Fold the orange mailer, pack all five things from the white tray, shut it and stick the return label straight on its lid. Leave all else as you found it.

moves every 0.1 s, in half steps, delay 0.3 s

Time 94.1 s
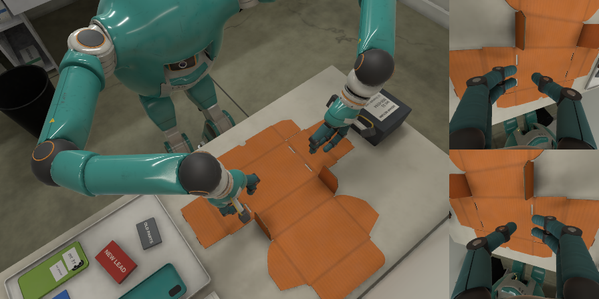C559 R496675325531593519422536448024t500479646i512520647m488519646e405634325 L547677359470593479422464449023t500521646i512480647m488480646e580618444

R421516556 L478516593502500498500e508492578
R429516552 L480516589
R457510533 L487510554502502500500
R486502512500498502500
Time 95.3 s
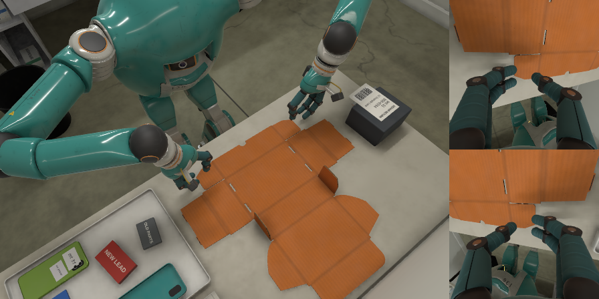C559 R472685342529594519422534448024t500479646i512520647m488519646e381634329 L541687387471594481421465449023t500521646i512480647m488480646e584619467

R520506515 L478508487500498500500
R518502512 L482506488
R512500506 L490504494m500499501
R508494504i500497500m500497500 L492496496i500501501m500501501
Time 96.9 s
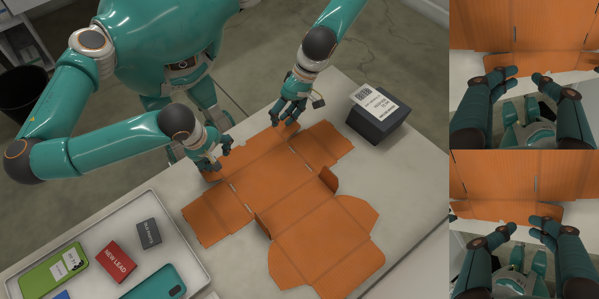C559 R486680352528594519421534448018t500479646i512514645m488514645e396635325 L526682377472594481421467448019t500521646i512484646m488484646e582616453

R531536519515500476500i500504501m500504501 L471536479485500524500i500496501e510536502
R520542513517500474500 L480542485483500526500e519544520
R510544508515500474500 L488542492483500524500e517548522
R504532502512500482500 L494530498486500518500e513532522
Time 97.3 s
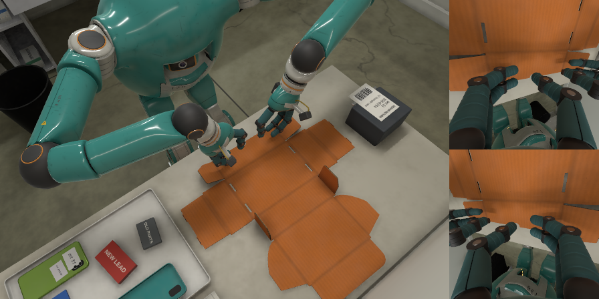C559 R496684358539589526426547451023t500479646i512519646m488518647e401640325 L516686371461588474426453451022t500521646i512482646m488482646e581620446

R498510498 L502510500
R486470490494500510500 L512478508506500492500
R471438481485500524500 L522448515513500480500
R459420471481500527500 L535430523515500476500
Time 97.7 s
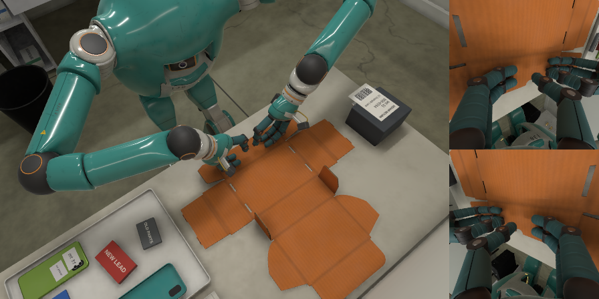C559 R498690359550580533433560455023t500479646i512520647m488519647e396646325 L514692370450580467433440456022t500521646i512481647m488481646e584626449

R447422461485500524500 L541430525515500476500
R437446446490500518500 L542442509513500474500
R428474430494500512500 L542462491511498472500
R428496418496500508500 L537482471511498470500
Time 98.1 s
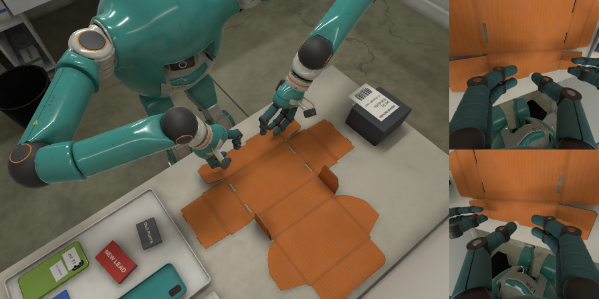C559 R491677354537590524425544450023t500479646i512520647m488519647e397637325 L521681373462589474426454451022t500521646i512481647m488481646e583620451

R434508414496500504500 L531498457509498468500e472474441
R450520407 L529508451507496466500e466474435
R463528401498500502500 L527508449505496466500
R475534399 L527508449505498468500
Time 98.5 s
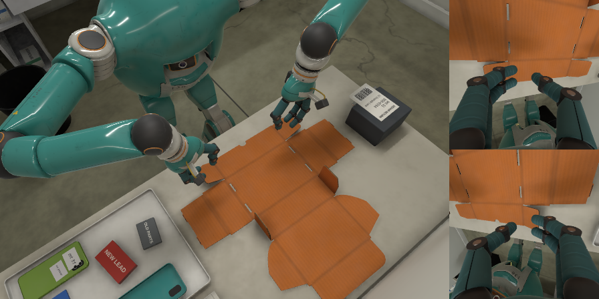C559 R476672339530593520422536449023t500479646i512520647m488519647e386632328 L530674370482597482419475448022t500521646i512481647m488481646e580613447

R481532404 L525508453505498470500
R488522440 L515506472503498480500
hold
R502500500
